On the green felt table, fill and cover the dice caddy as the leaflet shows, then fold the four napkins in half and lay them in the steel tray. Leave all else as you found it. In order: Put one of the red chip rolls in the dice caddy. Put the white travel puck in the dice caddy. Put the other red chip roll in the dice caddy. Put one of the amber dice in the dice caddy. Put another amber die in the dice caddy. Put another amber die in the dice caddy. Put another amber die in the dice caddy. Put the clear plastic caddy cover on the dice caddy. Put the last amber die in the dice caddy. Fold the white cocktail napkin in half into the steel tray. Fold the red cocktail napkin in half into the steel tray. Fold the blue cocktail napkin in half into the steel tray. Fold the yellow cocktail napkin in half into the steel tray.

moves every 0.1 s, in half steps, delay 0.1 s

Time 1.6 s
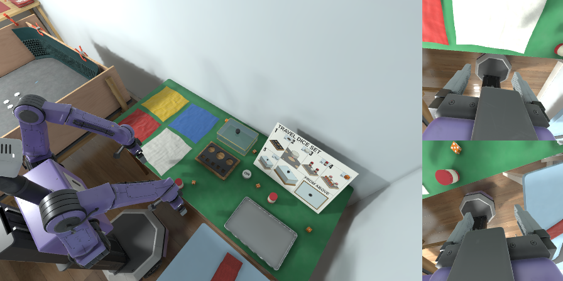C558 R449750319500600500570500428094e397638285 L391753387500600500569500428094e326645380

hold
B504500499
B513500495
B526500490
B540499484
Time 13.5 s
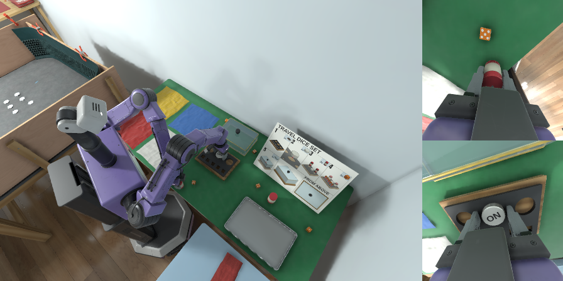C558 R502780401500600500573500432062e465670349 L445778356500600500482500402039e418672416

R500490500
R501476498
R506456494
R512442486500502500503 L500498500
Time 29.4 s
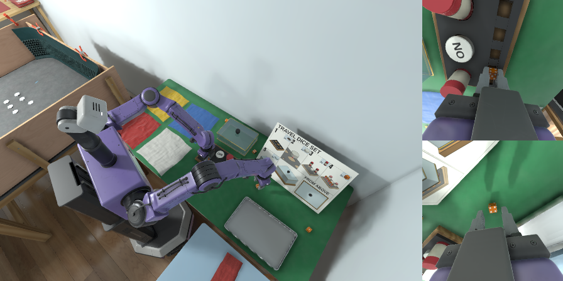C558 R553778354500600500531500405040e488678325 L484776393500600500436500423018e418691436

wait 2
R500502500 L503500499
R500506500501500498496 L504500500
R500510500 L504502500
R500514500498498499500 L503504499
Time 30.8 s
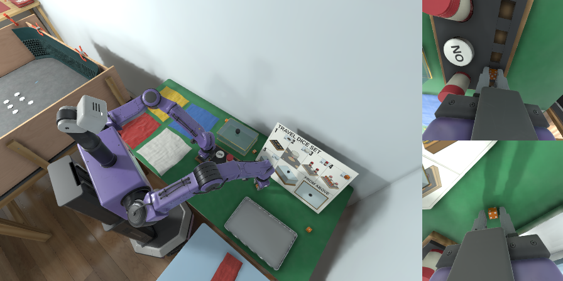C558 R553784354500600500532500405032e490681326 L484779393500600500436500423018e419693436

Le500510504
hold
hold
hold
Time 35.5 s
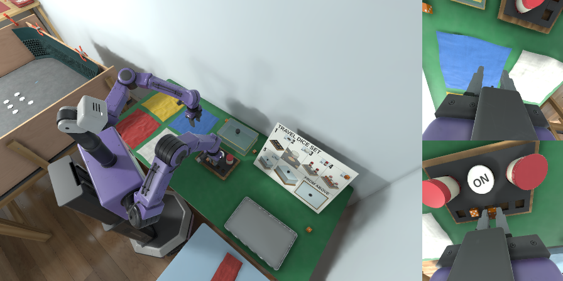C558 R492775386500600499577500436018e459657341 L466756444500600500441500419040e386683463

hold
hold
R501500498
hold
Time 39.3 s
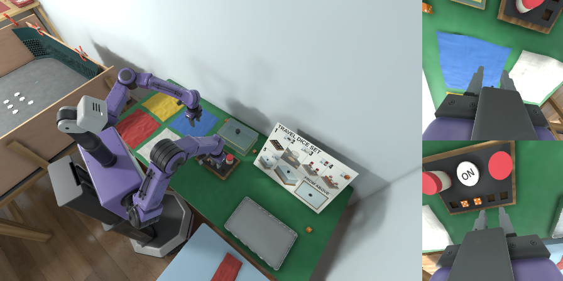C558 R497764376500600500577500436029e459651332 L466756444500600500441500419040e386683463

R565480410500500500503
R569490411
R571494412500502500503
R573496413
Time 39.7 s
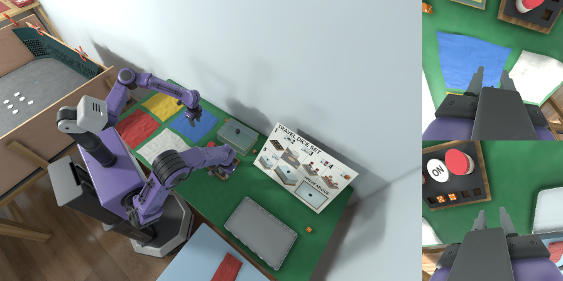C558 R509760360500600501577501436034e463648320 L466756444500600500441500419040e386683463

R573496413
R574496411
R574498411498502499500
R574498411
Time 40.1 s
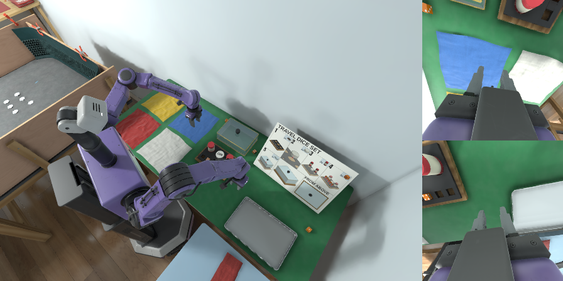C558 R523759344500600501576501436034e469649310 L466756444500600500441500419040e386683463

R573498413498502499503
R573496413
R573496413
R571496412
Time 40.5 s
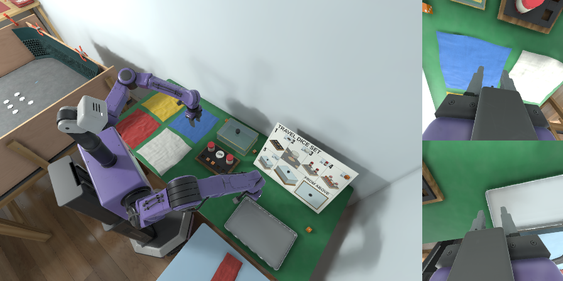C558 R536759328500600501576501435037e474653301 L466756444500600500441500419040e386683463

R573498413
R573498413500502500500
R573498413500502500503
R572496414
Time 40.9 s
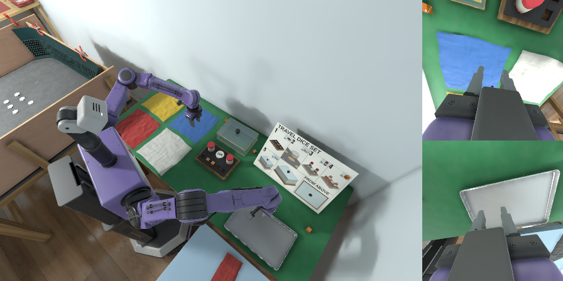C558 R549758312499600501575501434038e480659293 L466756444500600500441500419040e386683463

R567496419499502497500
R555498432
R539498451
R522498473
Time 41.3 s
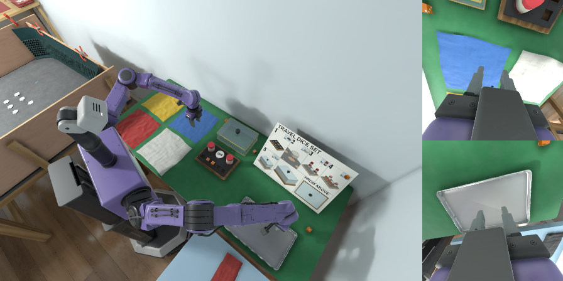C558 R561758298500600501575501434040e485666288 L466756444500600500441500419040e386683463

hold
hold
hold
hold
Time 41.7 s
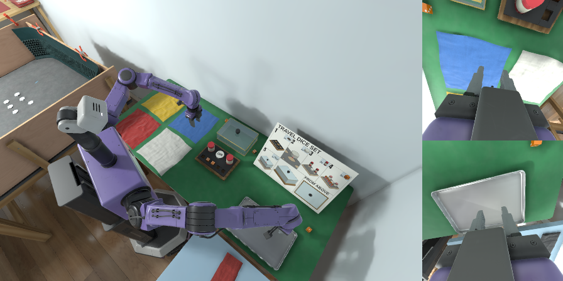C558 R563758296500600501575500434040e486669287 L466756444500600500441500419040e386683463

hold
B504500499
B514500496
L502500501 B529500490
R505504503499500502500 B544499484
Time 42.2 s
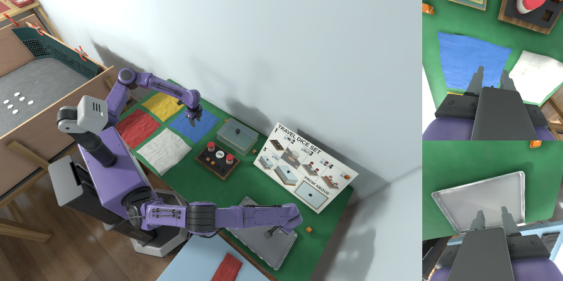C558 R564757296501600501575500434040e488668288 L467755445500600500441500419040e388683464

B554499479
B560499478
B561499479
B557499480
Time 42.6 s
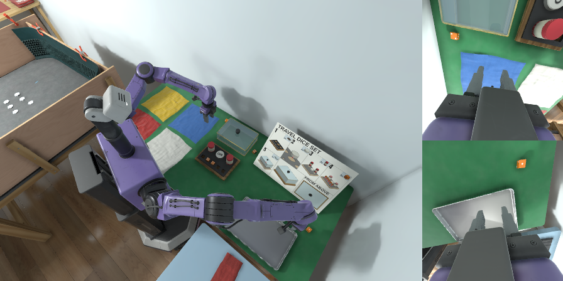C558 R579758299500600500571500430040e503669294 L490756452500600500437500422040e411683475

B547499484
B535499488
B520499494
hold
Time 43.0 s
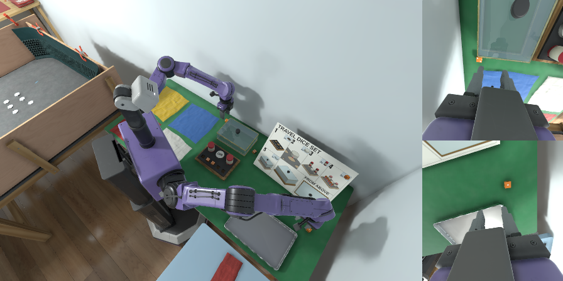C558 R594758301500600500568500427040e517669299 L513756458500600500433499426040e435683484

hold
hold
hold
hold
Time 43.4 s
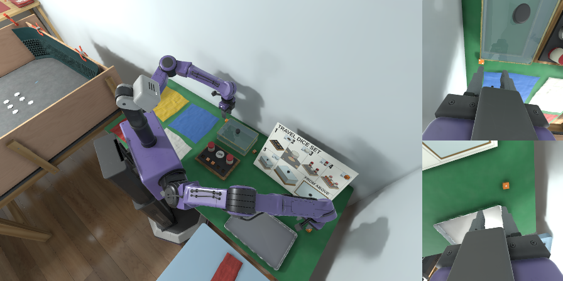C558 R594757300500600500568500426040e518669300 L513755458500600500433500426040e436683485

hold
hold
hold
hold
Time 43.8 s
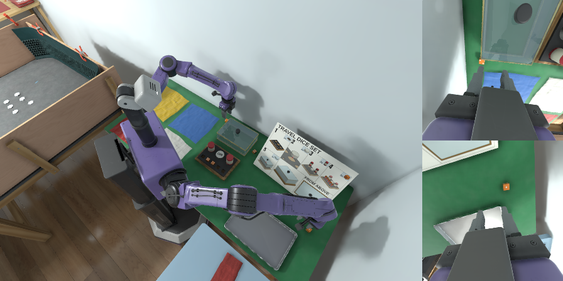C558 R595758301500600500568500426040e518669300 L514755458500600500433500426040e436683485

hold
R508510498 L500508509501500498500 B500500500
R517518494 L496514519504498498500
R531534490 L494526531505496496500
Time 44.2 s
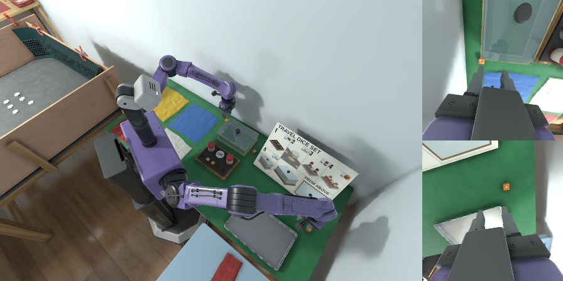C558 R595758301500600500568500426040e518669300 L514756459500600500433500426040e436683485

R542542487500502500500 L493536540506496494500
R547552486 L493544544507496495500
R547556486 L496548544507496495500
R539558488 L499550534
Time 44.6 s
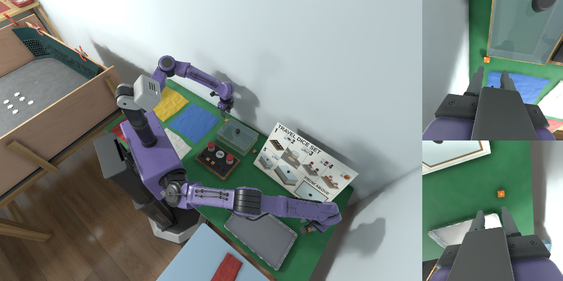C558 R602765299499600500567501426040e524679301 L512762465503600504435505424040e433685488

R531556490 L502552520e505530507
R519546495 L507554508501500498500
R513536498 L508552502
L507542499
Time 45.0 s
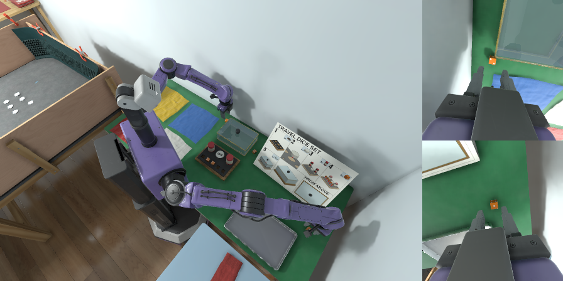C558 R608775297499600500567501426040e530692304 L513771470504600506436507424040e434690489

R503508499 L505530499
L503516499
hold
L500502500
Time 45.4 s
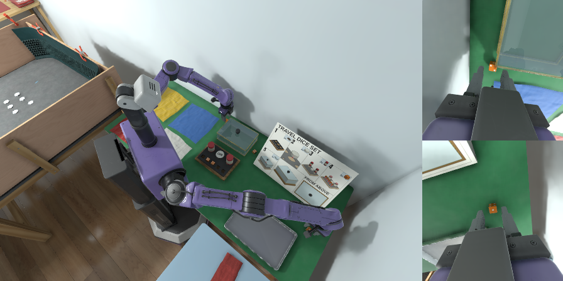C558 R609778297500600500567500426040e530694304 L514777470505600506436508424040e436693488

L500500500
hold
hold
R500504500500502500497 L501502498500500500497
R500508500498502499495 L503508499500498500494
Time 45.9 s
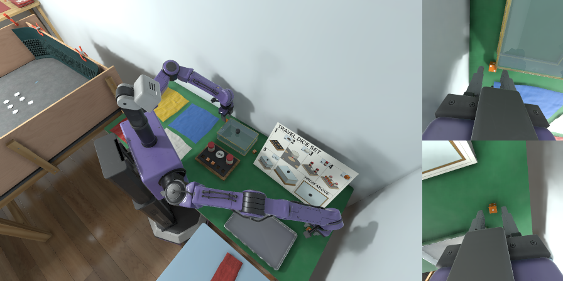C558 R609778297500600500567500426039e530694304 L514778470505600506436508424040e436693488

R500516500 L503516499
R498520499 L503520499
R500522500 L503522499
R500522500 L503522499
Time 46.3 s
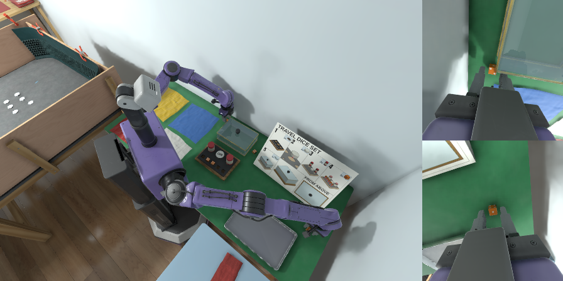C558 R609781297500600500566499425035e530696304 L515780469505600506436508423034e437694488

R500518500 L502518501
R500512500500500500497 L502514501502500501497
R500506500 Le502510501
hold
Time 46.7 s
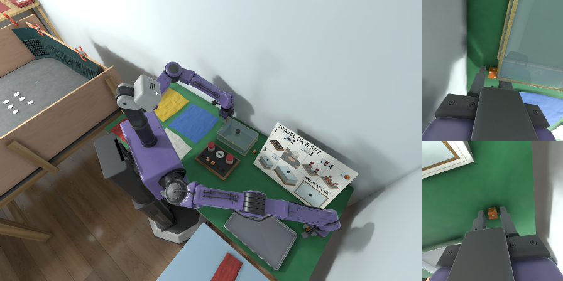C558 R609784297500600499566499425032e531698305 L515784470505600506436508423031e439695487

hold
hold
hold
R500498500500502500495 L500500500500500500495
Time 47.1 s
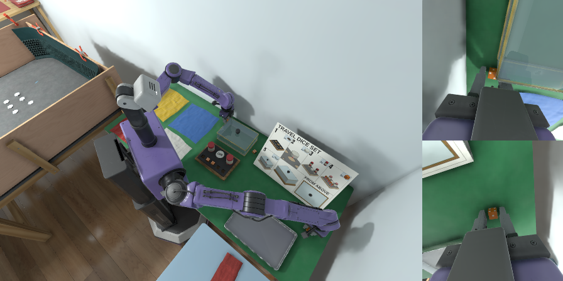C558 R609784297500600499566499425032e531698305 L515784469504600507436508423031e439696488

hold
R500498500500500500495 L500500500500500500495
R500500500 L498500499500500500495
R500500500500500500495 L498500499500500500495
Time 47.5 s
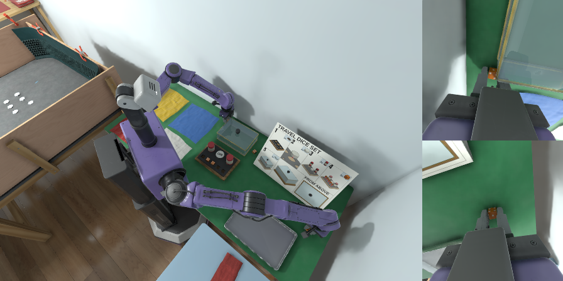C558 R609784297500600500566499425022e531698305 L515784469504600507436508423021e439696488

L500500500500500500495
R500500500500500500495
L500500500500500500495
R500500500500500500495 L500500500500500500495
L500500500500500500504
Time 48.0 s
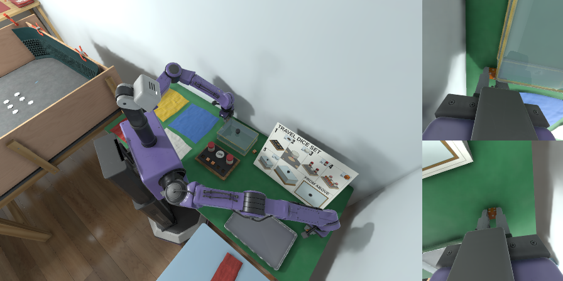C558 R609784296500600500566499425018e531698305 L515784469504600506436508423018e439696488

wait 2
R497490501 L497488501
R496478500 L493474501
R492458502 L484456496
R485446503 L472448489498500499500
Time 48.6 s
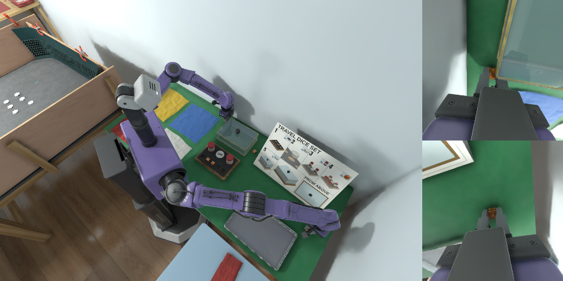C558 R609783297500600500566499425018e531696305 L515782469504600507436508423018e438695488

R469444510500498500500 L456450477497500501500
R452450519 L439458465496500502500e454474515
R435460530501494503500 L424470452494500506500e452480516
R423466534501494503500 L416476445494500506500e453482514
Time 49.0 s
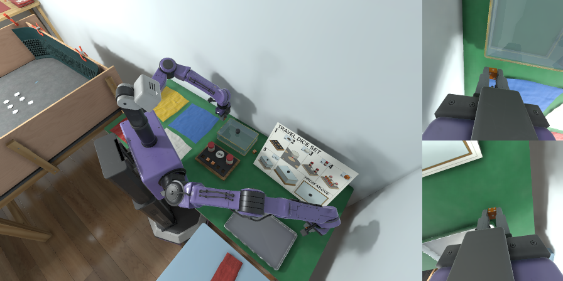C558 R604773298501600500566499425018e527684302 L508773466505600505436507423018e431689490

R415474539501494503500 L414480442493500505500e454484513
R413478543500494500500 L414482437493500505500e457486510
R415484548500494500500 L419488433
R417490552 L425492425497500505500
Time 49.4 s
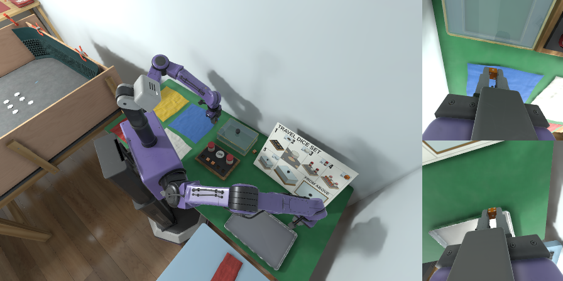C558 R590768305500600500569500428018e518668301 L493769455502600502436503423018e422686493

R422496557501496503500 L434498418
R422500559501494503500 L441500413e512484491
R424502560 L442504412
R421502561499496502500 L444504413
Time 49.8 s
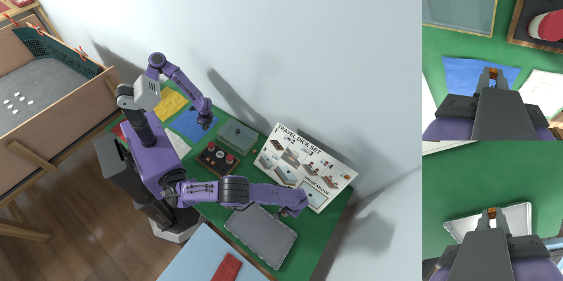C558 R575767315500600500571500430018e511658305 L480768441500600501436501423018e421683492

R421500561500496500500 L447504412
R423500562500494500500 L454504411e550480469
R424500560502494501500 L475506407e568484458
R424502560 L496510406e584488446
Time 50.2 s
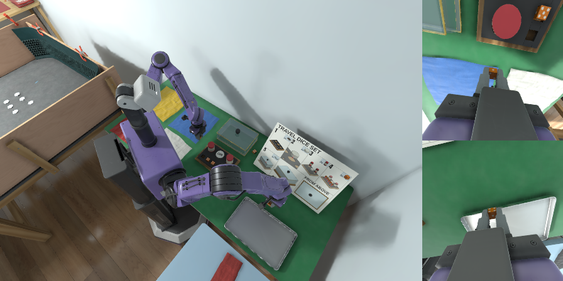C558 R561767326501600500573499432018e505651310 L470769425500600500436501423018e428678487

R424502560501496503500 L516514408e589490436
R424502560502496501500 L527516412e586500434
R425500559502494501500 L532522428e573510440
R429498556 L529524445e556516454
